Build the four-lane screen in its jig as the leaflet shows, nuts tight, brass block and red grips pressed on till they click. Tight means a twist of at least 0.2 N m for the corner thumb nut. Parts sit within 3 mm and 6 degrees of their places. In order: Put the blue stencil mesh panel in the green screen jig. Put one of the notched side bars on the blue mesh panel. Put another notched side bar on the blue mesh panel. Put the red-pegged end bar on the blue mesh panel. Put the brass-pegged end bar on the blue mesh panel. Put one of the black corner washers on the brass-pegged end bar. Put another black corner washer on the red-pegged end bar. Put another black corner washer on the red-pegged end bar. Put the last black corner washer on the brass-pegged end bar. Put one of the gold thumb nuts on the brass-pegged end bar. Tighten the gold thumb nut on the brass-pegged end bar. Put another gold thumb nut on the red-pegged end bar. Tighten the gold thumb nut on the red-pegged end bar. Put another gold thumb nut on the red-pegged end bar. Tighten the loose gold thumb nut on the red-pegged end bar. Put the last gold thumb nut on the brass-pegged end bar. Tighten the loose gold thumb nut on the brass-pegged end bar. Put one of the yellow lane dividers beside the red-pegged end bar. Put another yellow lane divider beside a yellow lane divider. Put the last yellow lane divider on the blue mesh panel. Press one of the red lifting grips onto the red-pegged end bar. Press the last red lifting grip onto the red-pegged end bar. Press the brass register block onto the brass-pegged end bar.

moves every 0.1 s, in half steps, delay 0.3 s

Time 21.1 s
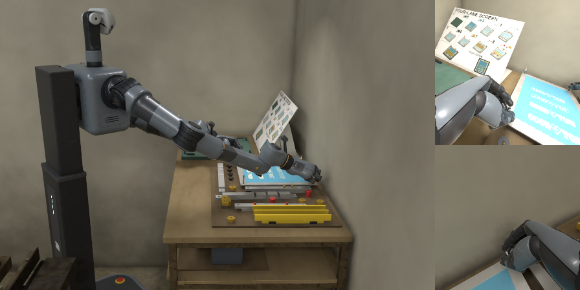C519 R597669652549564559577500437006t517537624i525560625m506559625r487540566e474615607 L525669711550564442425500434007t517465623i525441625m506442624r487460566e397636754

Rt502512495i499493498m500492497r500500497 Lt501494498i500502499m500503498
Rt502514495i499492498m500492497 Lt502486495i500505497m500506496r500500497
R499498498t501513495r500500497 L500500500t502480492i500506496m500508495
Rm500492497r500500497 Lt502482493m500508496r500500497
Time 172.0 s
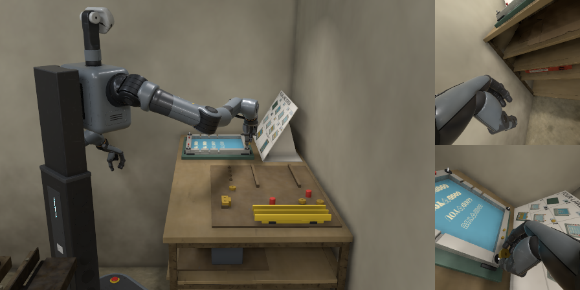C519 R538663746499600501521499598018t517529623i525565624m506563625r486542556e490611645 L372707771501600501431501428030t517476624i526430625m506430625r487459566e298597783

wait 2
R498502501
R498506501
R500510500
R502510499
R500512497
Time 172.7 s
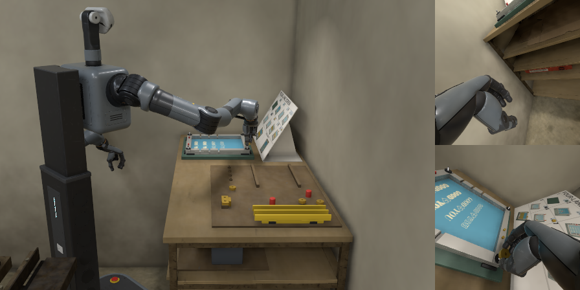C519 R538664746499600501521499598018t517529623i525565624m506563625r486542556e490611645 L372707771501600501431501428030t517476624i526430625m506430625r487459566e298597783

R499516498
R503502500500500500500
R502500499498500501500
hold
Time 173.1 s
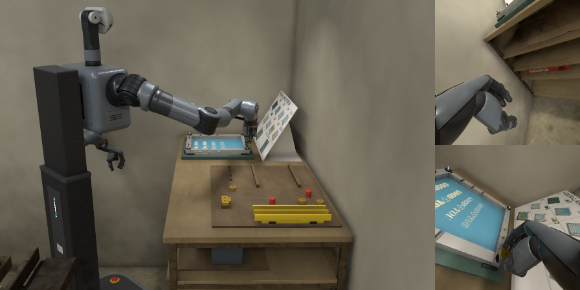C519 R538665746500600502521498598018t517529623i525565624m506562624r486542556e489612645 L372707771501600501431501428030t517476624i526430625m506430625r487459566e298597783

hold
hold
hold
hold
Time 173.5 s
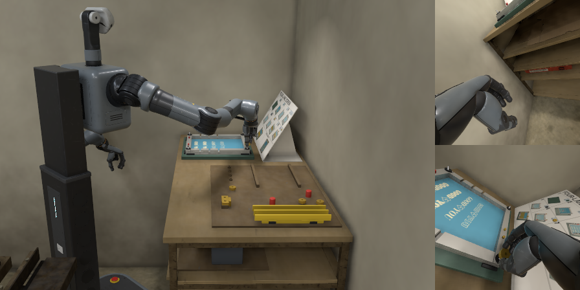C519 R538665746499600501521499598018t516529623i525565624m506562624r486542556e489612645 L372707771501600501431501428030t517476624i526430625m506430625r487459566e298597783

R500502500t503513497r500501500
R500502500
R500502500
R500504500
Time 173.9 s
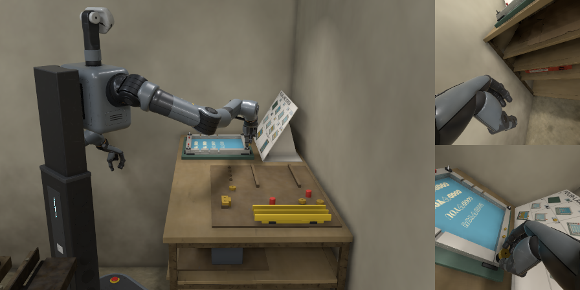C519 R538665746499600501521499598018t516529624i525565624m506562624r486542556e489612645 L372707771501600501431501428030t517476624i526430625m506430625r487459566e298597783

R500504500
R500504500
R500504500
R500504500
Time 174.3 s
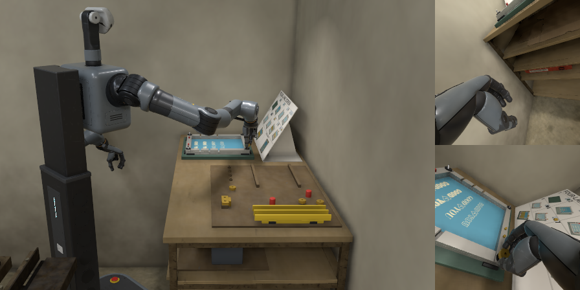C519 R538666746499600501521499598018t518529624i525565624m506562624r486543556e489612645 L372707771501600501431501428030t517476624i526430625m506430625r487459566e298597783

R498504501t500513496m500495498
R498504501
hold
R498506501
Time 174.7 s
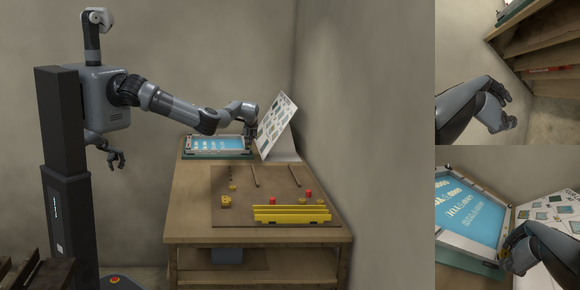C519 R538667746499600501521499598018t518529624i525565624m506561624r486543556e489612646 L372707771501600501431501428030t517476624i526430625m506430625r487459566e298597783

hold
R500504500
R498502501
hold
R498500501
R500498500
hold
R500500503
R500502503
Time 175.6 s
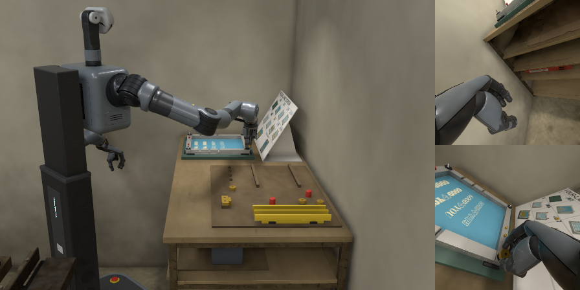C519 R538667746499600501521499598018t517529624i525564624m506561624r486543556e489612646 L372707771501600501430501428030t517476624i526430625m506430625r487459566e298597783

R500504500
hold
R501506502
hold
R502502499
hold
R500502500
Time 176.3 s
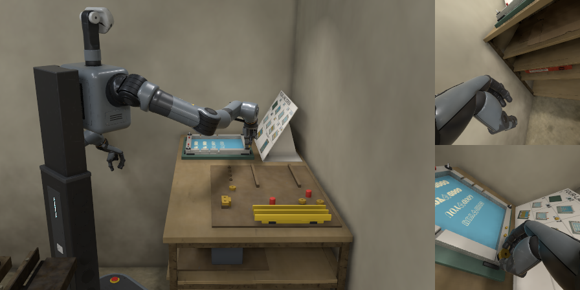C519 R538667746499600501521499598018t517528624i525564624m506561624r486543556e489613646 L372707771501600501431501428030t517476624i526430625m506430625r487459566e298597783

R500504500
hold
R500506500
R499506498
R498502497
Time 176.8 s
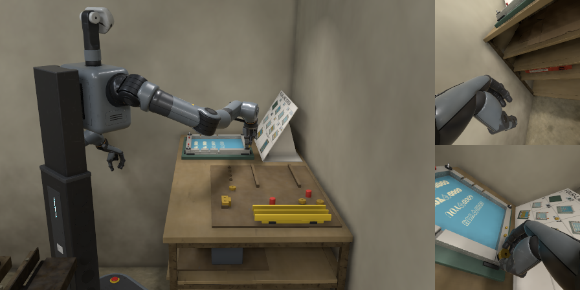C519 R538667746499600501521499598018t517529624i525564624m506561624r486543556e489613646 L372707771501600501431501428030t517476624i526430625m506430625r487459566e298597783

R500502500
R501504502
R500504500
R500506500
R500508500
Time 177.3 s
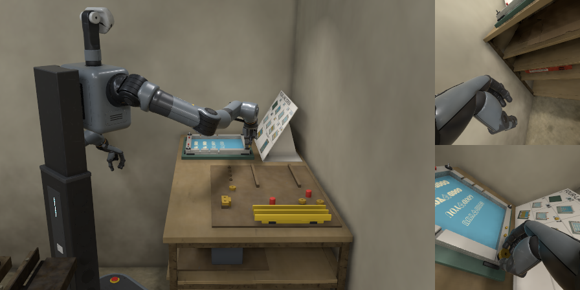C519 R538667746499600501521499598018t517529623i525565624m506562624r486543556e489613645 L372707771501600501431501428030t517476624i526430625m506430625r487459566e298597783

R500506500
R497504500
hold
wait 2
R500504500
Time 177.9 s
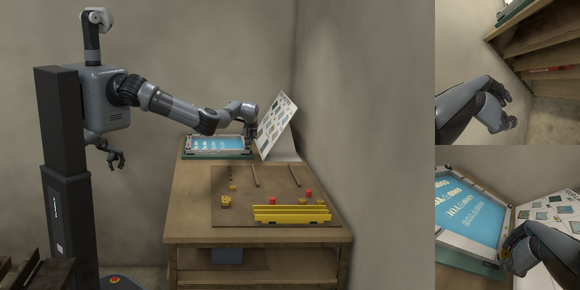C519 R538667746499600501521499598018t517529623i525565624m506562624r486543556e489613645 L372707771501600501431501428030t517476624i526430625m506430625r487459566e298597783

hold
R498502501
R497502502
R498502504
R498500504
R500498503
R501500502
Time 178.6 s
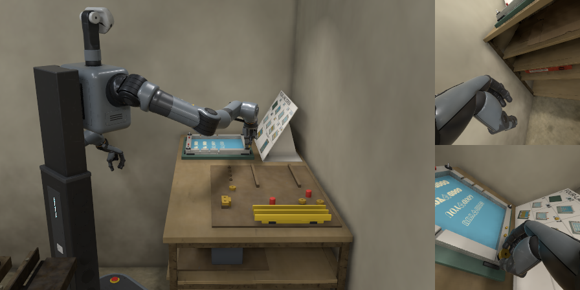C519 R538667746499600501521499598018t517529623i525564624m506562624r486543556e489613646 L372707771501600501430501428030t517476624i526430625m506430625r487459566e298597783

R500502500
hold
R498504501
R500504503
R501504504
hold
R502502503t501514496m500496499
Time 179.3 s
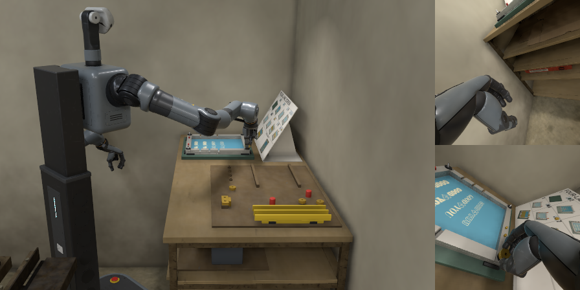C519 R538667746499600501521499598018t517529623i525564624m506561624r486543556e489613646 L372707771501600501431501428030t517476624i526430625m506430625r487459566e298597783

hold
R501502502
R500504500
hold
R501506502
R503504500
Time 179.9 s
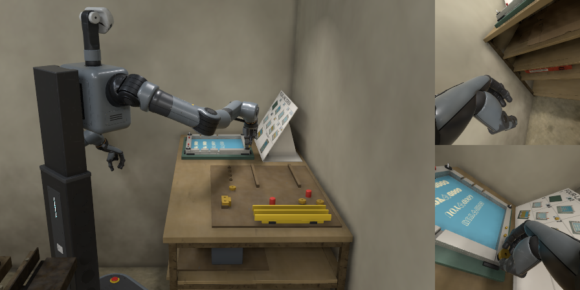C519 R538667746499600501521499598018t517528623i525564624m506561624r486543556e489613646 L372707771501600501431501428030t517476624i526430625m506430625r487459566e298597783

R503502500
hold
R502504499
hold
R502506499
hold
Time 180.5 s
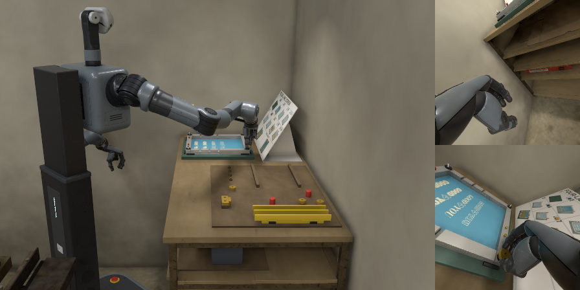C519 R538667746499600501521499598018t517528623i525564624m506561624r486543556e489613646 L372707771501600501431501428030t517476624i526430625m506430625r487459566e298597783

R504504499
R505502496
hold
R505500493
R502500496
R502502499
R502504499
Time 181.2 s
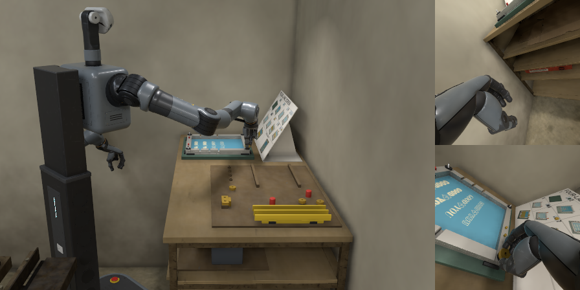C519 R538667746499600501521499598018t517529623i525565624m506561624r486543556e489613646 L372707771501600501431501428030t517476624i526430625m506430625r487459566e298597783

hold
R502506499
hold
R502504496
R499502493
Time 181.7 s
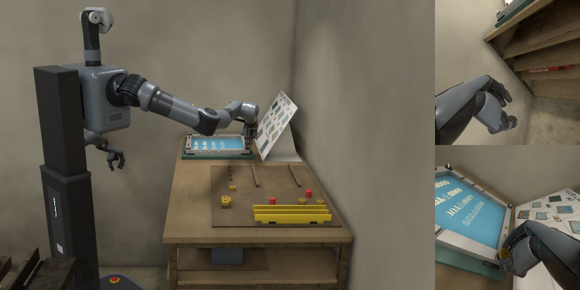C519 R538667746499600502521499598018t517529623i525565624m506562625r486543556e489613645 L372707771501600501431501428030t517476624i526430625m506430625r487459566e298597783

R499502496
R499500496
hold
R499502498
hold
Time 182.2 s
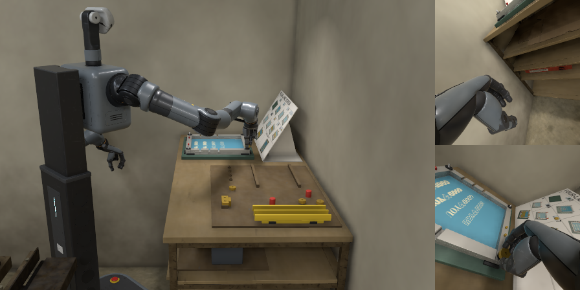C519 R538667745499600502521499598018t517530623i525566624m506562625r486543556e489613645 L372708771501600501431501428030t517476624i526430625m506430625r487459566e298597783

R499504498
R499506498
hold
R497506500
R496504501
R497502500
hold
